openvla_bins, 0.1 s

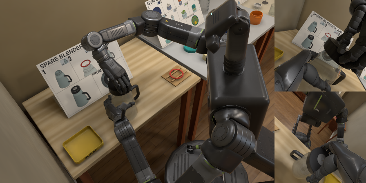R -77 -34 1026, 7 66 74, 78 43 -46, 95, tips 14 -8 124, 22 103 125, 4 100 126, -12 97 122, -27 92 108. L -77 43 1094, 35 -42 84, 93 21 -28, 96, tips 15 14 122, 21 -108 123, 4 -105 125, -12 -105 122, -28 -100 104. Base. Camera 940, -8 -66 -75

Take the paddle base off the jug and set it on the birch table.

129 127 128 128 128 128 212 128 128 128 128 128 128 128 128 128 128 128 128 128 128 128 128 128 128 128 128 128 240 128 128 128 128 128 128 128 128 128 128 128 128 128 128 128 128 128 128
